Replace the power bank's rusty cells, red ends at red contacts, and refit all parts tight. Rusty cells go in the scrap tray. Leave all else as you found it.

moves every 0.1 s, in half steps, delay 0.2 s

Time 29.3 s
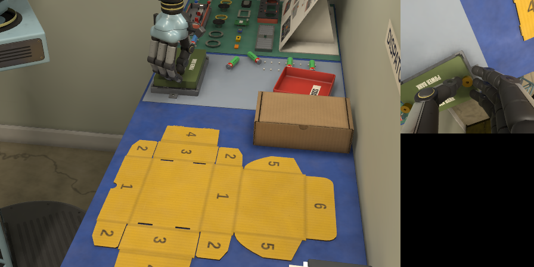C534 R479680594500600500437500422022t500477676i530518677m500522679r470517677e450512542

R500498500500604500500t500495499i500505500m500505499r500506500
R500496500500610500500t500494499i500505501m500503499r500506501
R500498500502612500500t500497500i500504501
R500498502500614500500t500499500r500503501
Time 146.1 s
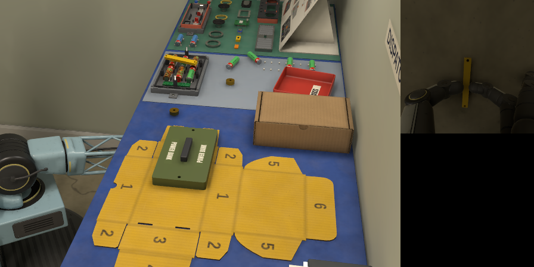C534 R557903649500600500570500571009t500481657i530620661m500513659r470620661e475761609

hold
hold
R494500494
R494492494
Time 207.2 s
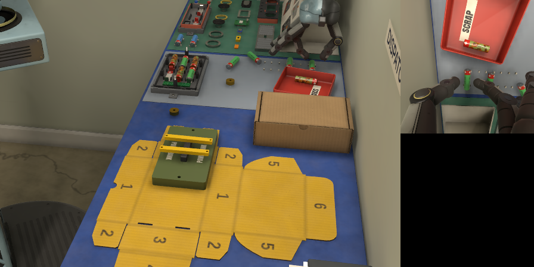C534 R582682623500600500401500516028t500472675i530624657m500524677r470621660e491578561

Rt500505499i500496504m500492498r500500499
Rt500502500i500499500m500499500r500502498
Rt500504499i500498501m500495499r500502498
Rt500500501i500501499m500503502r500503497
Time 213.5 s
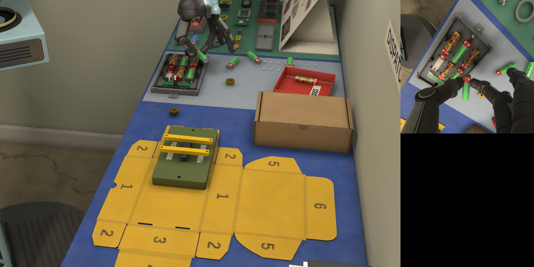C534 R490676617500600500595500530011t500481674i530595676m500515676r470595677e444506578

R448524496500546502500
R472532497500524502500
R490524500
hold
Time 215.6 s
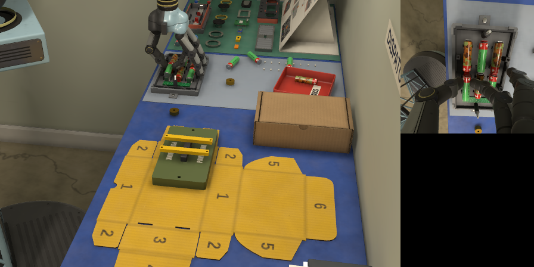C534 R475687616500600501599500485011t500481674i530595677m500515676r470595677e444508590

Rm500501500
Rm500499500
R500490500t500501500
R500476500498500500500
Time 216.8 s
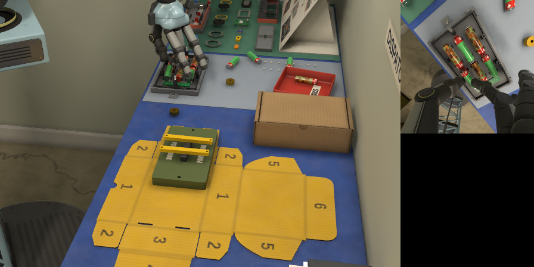C534 R474681614500600500556500417017t500479676i530617663m500519678r470616664e436504595

R498500490500590500500m500501500
R498500492500576500500i500502498r500503498
R500500494500552500500
R500500498500526500500
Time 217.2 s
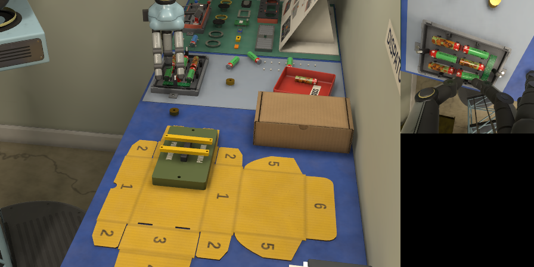C534 R473681612500600500496500400019t500478676i530624658m500520678r470624657e433504600

hold
hold
hold
hold
hold
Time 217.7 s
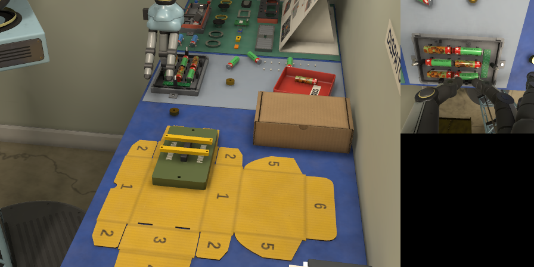C534 R473681612500600500485500401019t500478676i530624657m500520678r470625657e433504601

hold
R500508500500490500500
R500516500500482500500
R500522500
R500528500500500500500t500497501
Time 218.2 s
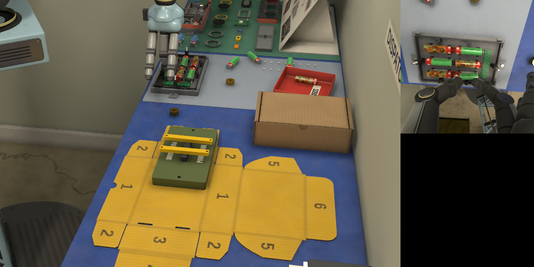C534 R474682612500600500491500400017t500480675i530624657m500520678r470625657e434504600

R500532502502510500500
R500528500504514498500
R500528498504510500500
R500528500500506500500t500499501
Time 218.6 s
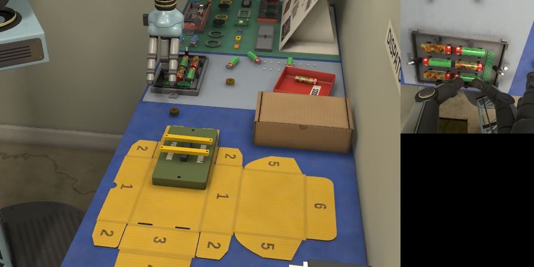C534 R473685612501600502488502401017t500479675i530624657m500520677r470625657e437506600

R500528502496502502500t500504499i500497503m500493499r500498502
R500524502494502502500t500511497i500493506m500483495r500495505
R500510502494502502500t500518493m500472488r500492507
R500494496t500516494i500492506m500477489r500492507
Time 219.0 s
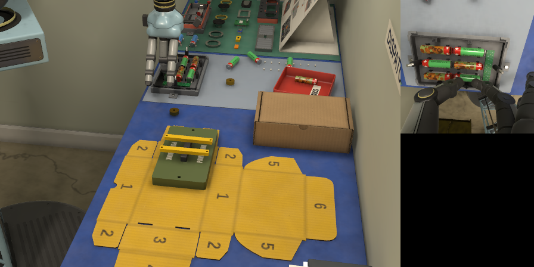C534 R473686613501600502486502401009t500482673i530622659m500514675r470623659e437507600

R500478494t500491504i500506495m500514506r500504496
R498468498t500490504
R498476500m500514506
hold
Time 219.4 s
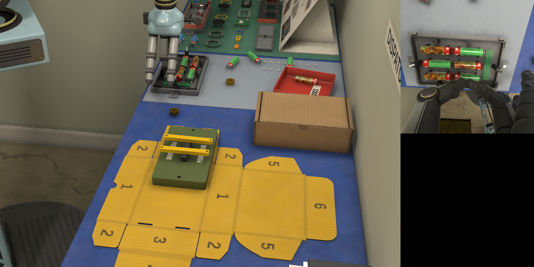C534 R473682612500600500485500401007t500482674i530622659m500513676r470621660e433504602

Rt500498501
Rm500501500
hold
hold
hold
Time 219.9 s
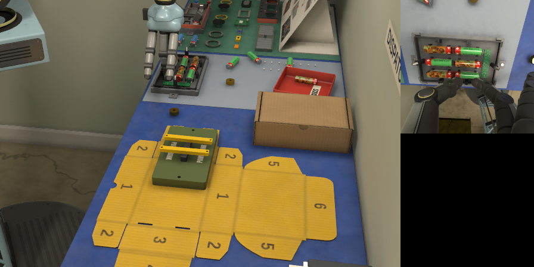C534 R473681612500600500485500401019t500478676i530625657m500520678r470624657e432504602

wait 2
R506502500500498500500m500499500
R512502499500496500500t500506498i500499501m500491497r500498502
R516504497500494500500t500502500i500500499m500499500r500501500
R516504497t500504499i500499500m500495498r500500501
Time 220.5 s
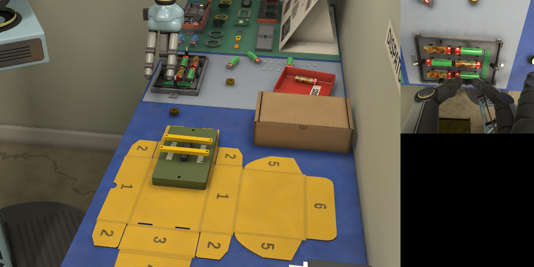C534 R474681612500600500486500401017t500478676i530625657m500518678r470624657e433504602

R514504497500496500500t500511496i500497502m500485494r500495504
R514502499500496500500t500501500i500503497m500499500r500499500
Rt500506498i500503498m500492498r500497502
R504500500t500495502i500509492m500510504r500504497
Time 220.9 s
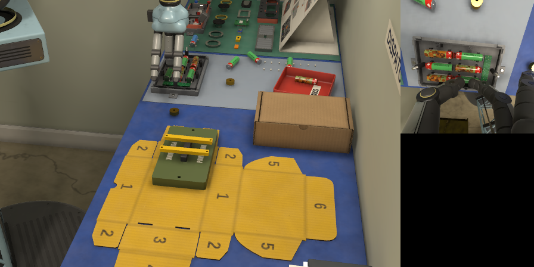C534 R477682612500600500489500401000t500485674i530618663m500508674r470621660e435505601

Ri500505496
Ri500503497m500508503
hold
R500508500i500501499
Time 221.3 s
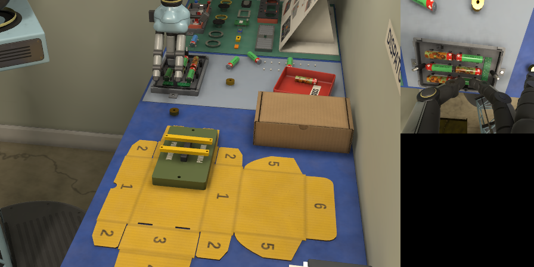C534 R478682612500600500490500401011t500482675i530624658m500516678r470625657e435505601

R500524500i500504497
R500530500
R500522500i500502498
R504508500
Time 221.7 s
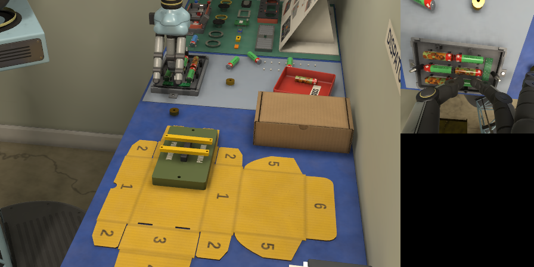C534 R478686611500600500490500401013t500481675i530624657m500517678r470625657e438508602

R510504498
R514502497t500499501
R516498497m500501501
R518494499m500502501
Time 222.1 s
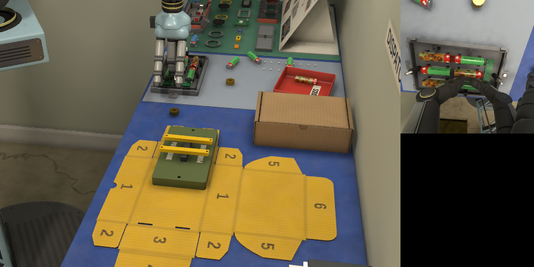C534 R478687611499600500490500401012t500481676i530625657m500516677r470625657e439509602

R522490499
R524490497
R526492497m500503501
R526494497
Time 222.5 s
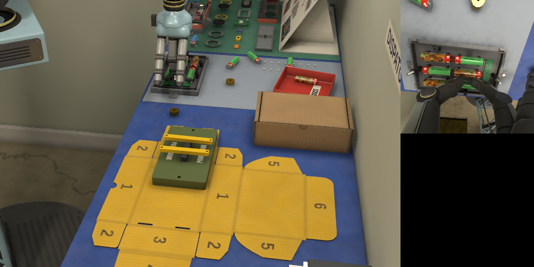C534 R479685611499600500490500401012t500481676i530625657m500516678r470625657e438508601

R528498497
R522500495
R512496497t500498501m500502501
R488494501
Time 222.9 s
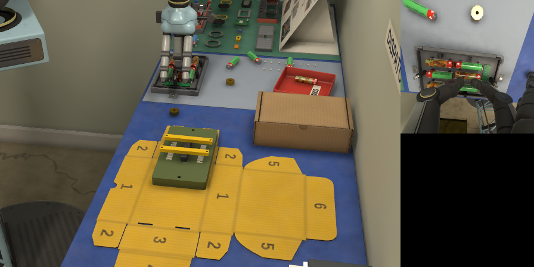C534 R484683611500600500490500401012t500482675i530625657m500517678r470625657e438507600

R460492504m500501501
R454494504m500499500
R472496503
Rt500500499
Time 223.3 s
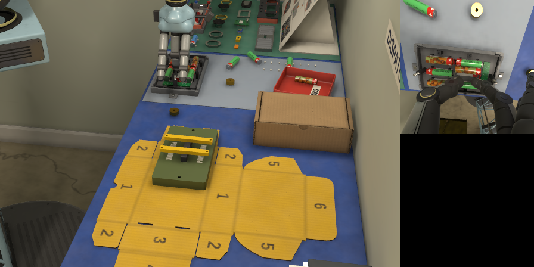C534 R478681611500600500490500401015t500480676i530625657m500519679r470625657e435505601

R500500500m500499499
hold
hold
hold
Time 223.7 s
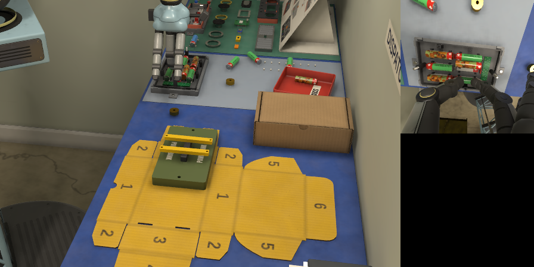C534 R477681611500600500490500401014t500480675i530625657m500517678r470625657e434505601

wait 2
R506500500t500496500m500505500e506500492
R510500500t500492500m500508500
R512500497500502500500t500489500m500511500
R512500499t500488500m500511500
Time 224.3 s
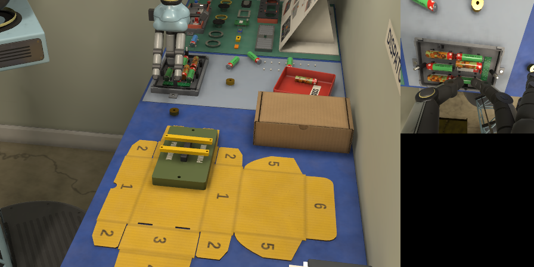C534 R478681611500600500490500401020t500478675i530625657m500521678r470625657e435505600

R512500499t500488500m500512500
R512500497500502500500t500488500m500512500
R512500497t500487500m500512500
R512498497500502500500t500487500m500512500
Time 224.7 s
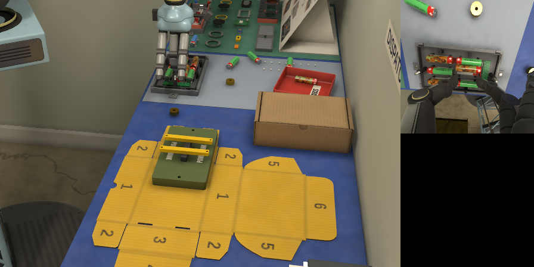C534 R481681611500600500489500401047t500464675i530625657m500534678r470625657e436505600

R514498497500502500500t500490500m500509500
R514500497
R512500499500502500500
R510500500500502500500
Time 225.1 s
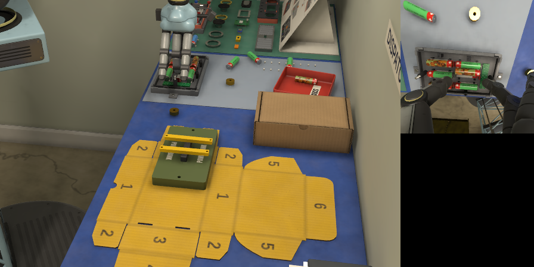C534 R483681611500600500487500401070t500452675i530625657m500546678r470625657e437506600

R510500498
R512500497500502500500
hold
hold
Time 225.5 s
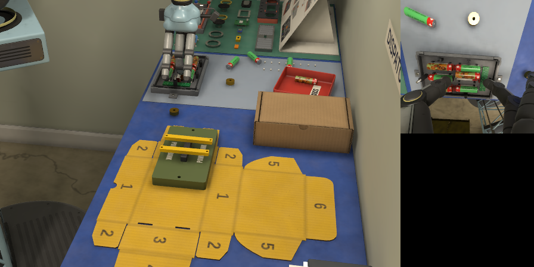C534 R485681610500600500486500401072t500451675i530625657m500547678r470625657e437507600

hold
R502514498
R506526498500502500500
R504530498
R502522500
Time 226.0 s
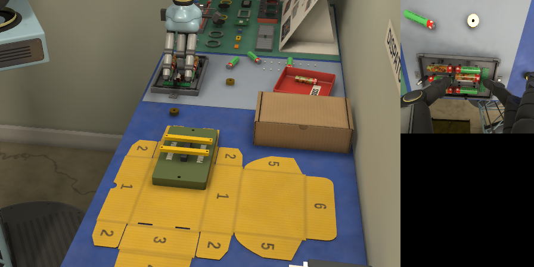C534 R486683610500600500486500401072t500451675i530625657m500547678r470625657e440508601

R498514500
hold
Rt500499501
hold
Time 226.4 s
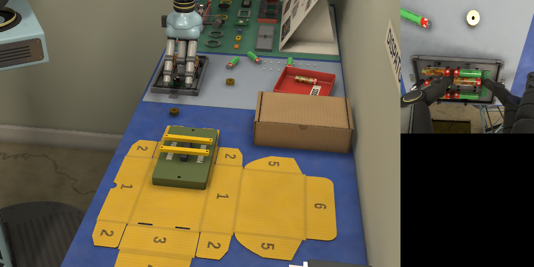C534 R486686610500600500485500401072t500451675i530625657m500547678r470625657e442510600

hold
Rt500504500m500497500
Rt500505500m500495500
R504500500500502498500
Rt500505500m500495500
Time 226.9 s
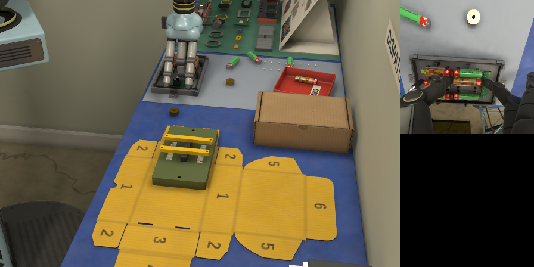C534 R486687610500600500485500401071t500451676i530625657m500546678r470625657e442510601

Rt500505500m500495500
Rt500505500
Rt500505500m500497500
Rt500503499i500499501m500496499
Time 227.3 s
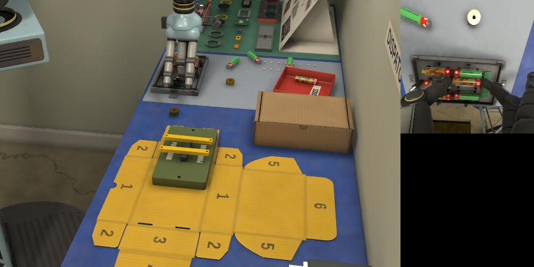C534 R486687610500600500485500401063t500454676i530625657m500540678r470625657e442510601

Rt500507499i500494505m500489498r500497503
Rt500512498i500493506m500482496r500493506
Rt500513498i500493506r500491508
Rt500515497i500492506m500483496r500492507
Rt500514498i500492506r500492506
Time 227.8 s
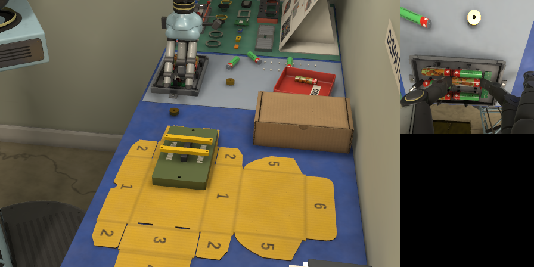C534 R486687610500600500485500401060t500454676i530619662m500537678r470619662e442510601

Ri500492506r500492506
Ri500492505r500494504
R502496498i500492505r500495504
R502480498i500493504r500497502
